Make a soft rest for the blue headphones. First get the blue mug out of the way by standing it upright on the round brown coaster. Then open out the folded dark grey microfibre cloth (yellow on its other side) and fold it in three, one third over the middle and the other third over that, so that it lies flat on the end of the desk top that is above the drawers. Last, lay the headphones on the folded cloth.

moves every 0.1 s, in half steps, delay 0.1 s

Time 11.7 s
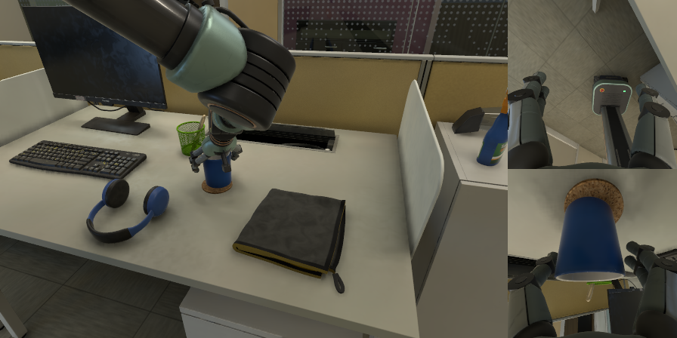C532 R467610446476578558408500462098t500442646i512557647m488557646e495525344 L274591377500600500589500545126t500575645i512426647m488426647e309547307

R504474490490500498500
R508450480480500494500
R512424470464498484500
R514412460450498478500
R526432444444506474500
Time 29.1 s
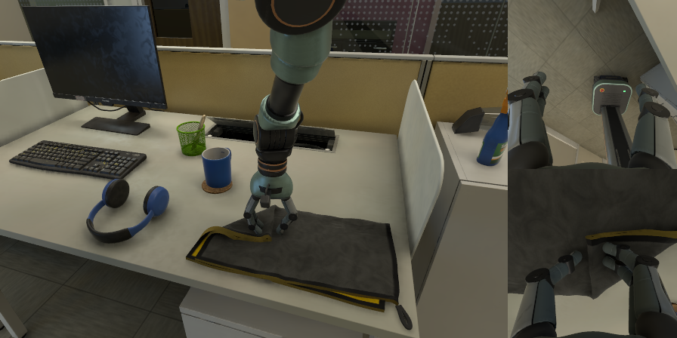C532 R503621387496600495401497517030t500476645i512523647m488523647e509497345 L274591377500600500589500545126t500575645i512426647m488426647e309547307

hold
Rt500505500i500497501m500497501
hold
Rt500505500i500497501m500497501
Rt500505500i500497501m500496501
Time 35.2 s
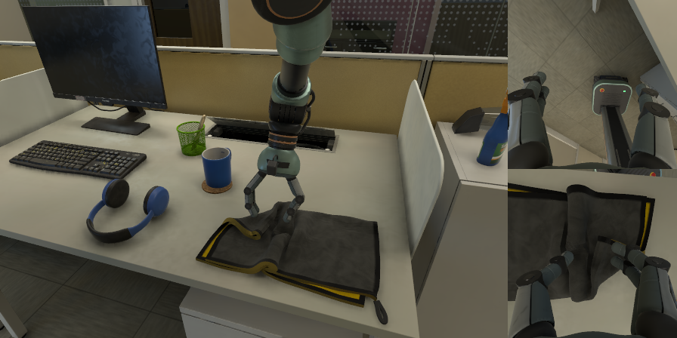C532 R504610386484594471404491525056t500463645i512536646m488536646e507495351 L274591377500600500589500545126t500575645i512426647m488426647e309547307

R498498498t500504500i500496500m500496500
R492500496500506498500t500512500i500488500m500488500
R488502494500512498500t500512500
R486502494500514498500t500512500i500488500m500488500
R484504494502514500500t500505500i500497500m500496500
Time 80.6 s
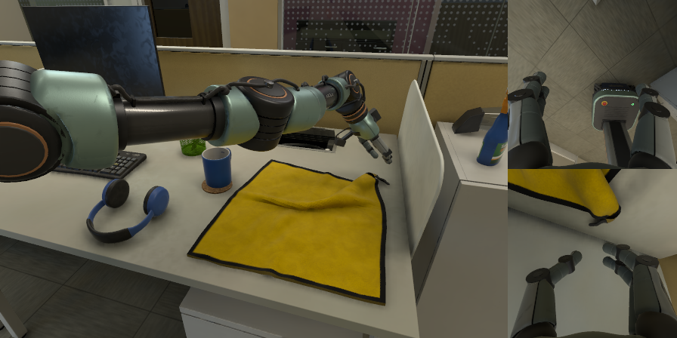C532 R581604437559581508480505598030t500476646i512523647m488523647e498545369 L274642377500600500589500545126t500575645i512426647m488426647e309598307

hold
R482494502516524504500
R468494510530548510500
R462494512528546512500
R460494512520536514500
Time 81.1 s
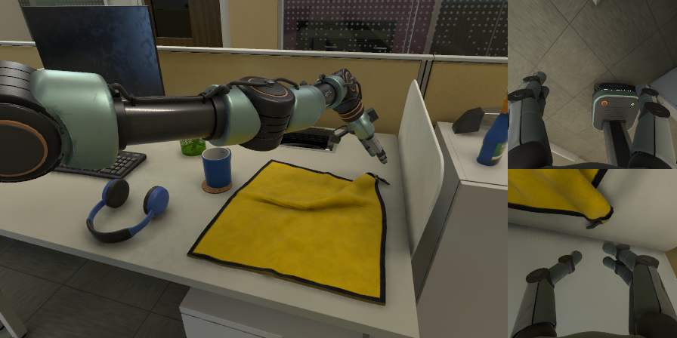C532 R578603438557582507497494600030t500476646i512523647m488523647e498545369 L274642377500600500589500545126t500575645i512426647m488426647e309598307

R460494510516530514500
R456494510518532514500
R444492516522542516500
R428490522526552520500
R420494528526558522500
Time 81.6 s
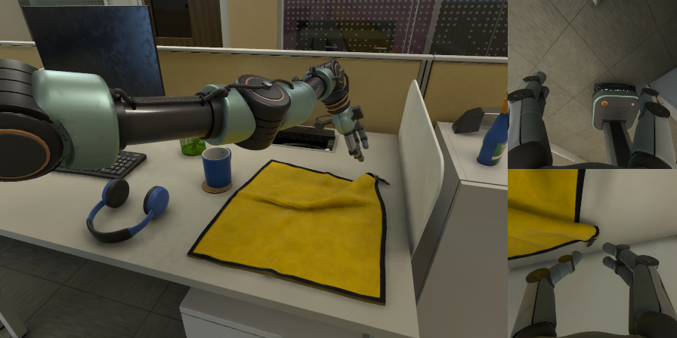C532 R565602442548588504533477592030t500476646i512523647m488523647e496546372 L274642377500600500589500545126t500575645i512426647m488426647e309598307

R420498528524558520500
R420500528524558518500
R422504526522558518500
R424508528520558518500
R426512528520558516500
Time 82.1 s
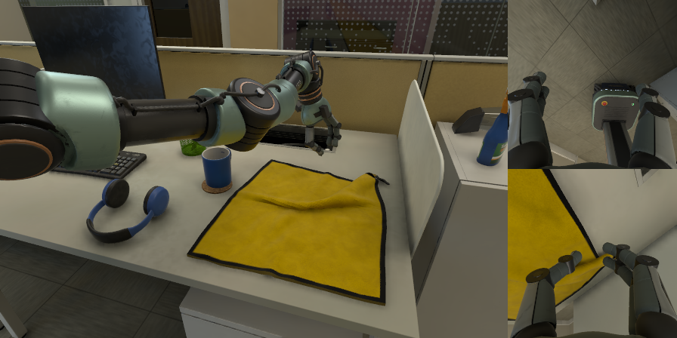C532 R543603451532595503580471553030t500476646i512523647m488523647e491549376 L274642377500600500589500545126t500575645i512426647m488426647e309598307

R426516528518556514500
R430518528518556512500
R430516530516556512500
R428516528516556514500
R428518528516554514500
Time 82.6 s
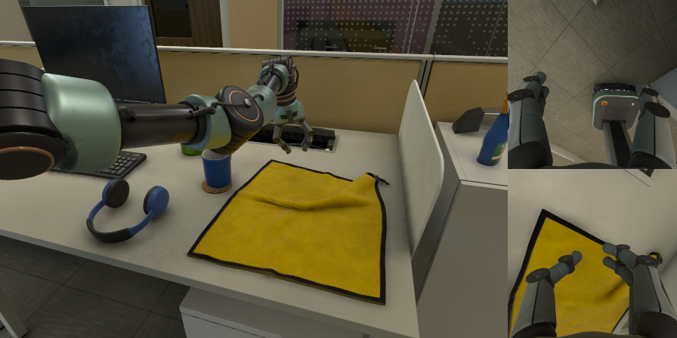C532 R524608460522597505598478500030t500476646i512523647m488523647e484553382 L274642377500600500589500545126t500575645i512426647m488426647e309598307

R436516526514550512500
R450510520510548510500
R466506510508542506500
R482502504506526502500
hold
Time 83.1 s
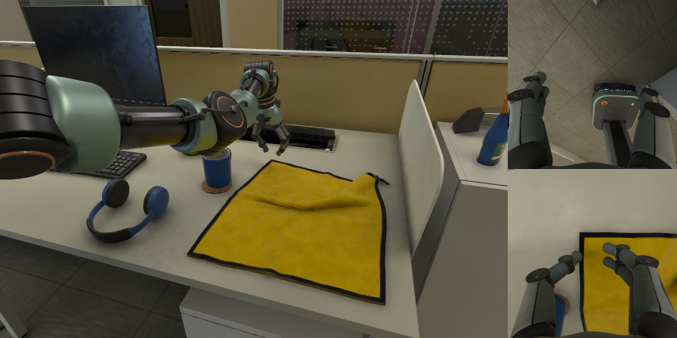C532 R509612466515599507590490457030t500476646i512523647m488523647e477557385 L274642377500600500589500545126t500575645i512426647m488426647e309598307

hold
hold
R496518496
R492536496
R492542496
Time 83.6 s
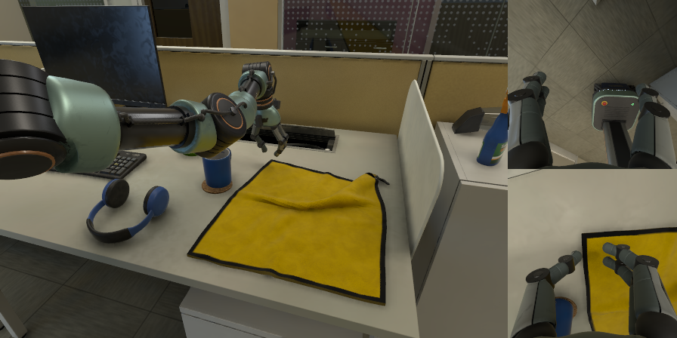C532 R507614467515599508586491450030t500476646i512523647m488523647e477558385 L274642377500600500589500545126t500575645i512426647m488426647e309598307

R496536498
R498532498502500500500
R498526496
R498512496
R500508496
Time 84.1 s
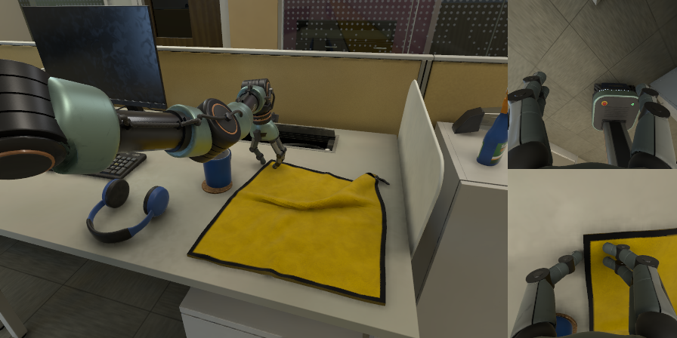C532 R506624467515598509586491450029t500476645i512523647m488523647e474560386 L274642377500600500589500545126t500575645i512426647m488426647e309598307

R500508496t500504500i500495500m500495500
hold
Rt500504500i500494500m500495500
Rt500504501i500494500m500495500
Rt500504501i500494500m500495500
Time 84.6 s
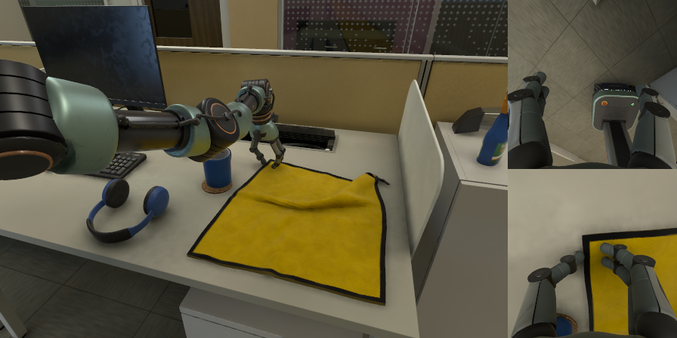C532 R506624467515598509586492450023t500480645i512518647m488520647e474560386 L274642377500600500589500545126t500575645i512426647m488426647e309598307

Rt500504500i500494500m500495500
Rt500505500i500494500m500495500
Rt500505500i500494500m500495500
Rt500505500i500494500m500495500
Rt500505500i500494499
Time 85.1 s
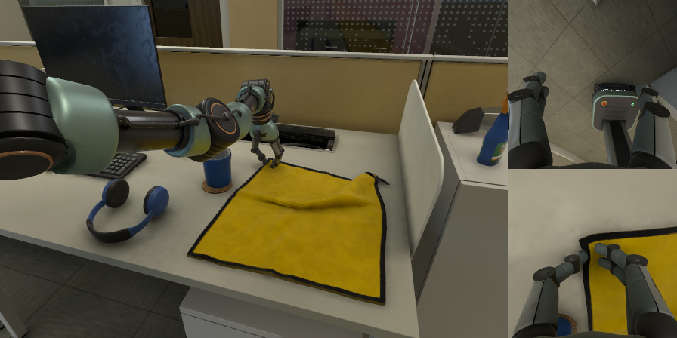C532 R506624467515598509586491450010t500485645i512510647m488515646e474560386 L274642377500600500589500545126t500575645i512426647m488426647e309598307

Rt500505500i500494499m500496500
Rt500505500i500494499m500501500
Rt500505500i500494500
Rt500506499
Rt500504498i500495498m500497500
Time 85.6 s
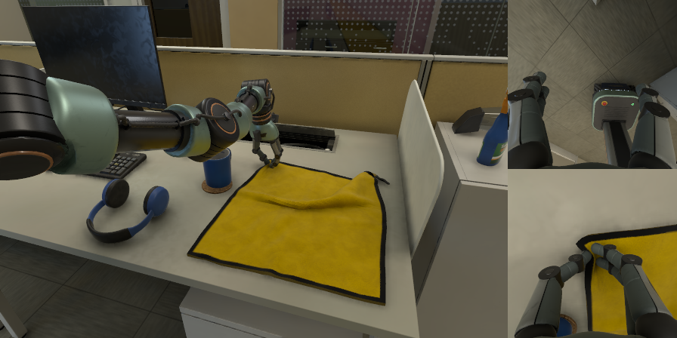C532 R506624467515598509586491450003t500490646i512506648m488513646e474560386 L274642377500600500589500545126t500575645i512426647m488426647e309598307

Rt500511495i500489495m500491498
Rt500516492i500485492m500487496
Rt500517492i500484492m500487496
Rm500490496
Rt500516492
R486502502
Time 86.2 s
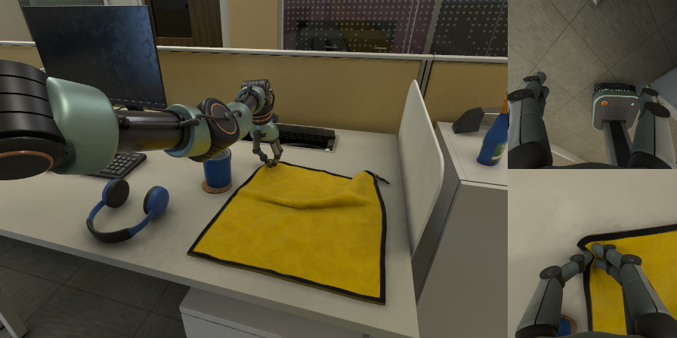C532 R506624467515598509586491450000t500492645i512506648m488509645e474560386 L274642377500600500589500545126t500575645i512426647m488426647e309598307

R464496510500498504500
R450492518502496506500
R446486520502496506500
R458484514502496504500t500514493i500486493m500493497
R478490504t500509496i500489495m500497499
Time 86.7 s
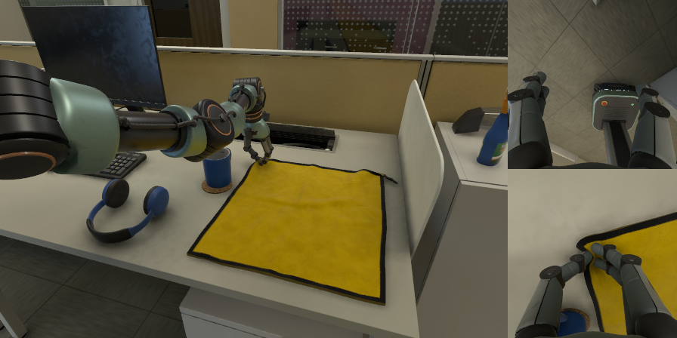C532 R497623471512599510587494452000t500492645i512506648m488508645e470561388 L274642377500600500589500545126t500575645i512426647m488426647e309598307

Rt500507497i500491496m500498500
hold
R500496498
Rt500508497m500497499
Ri500490496
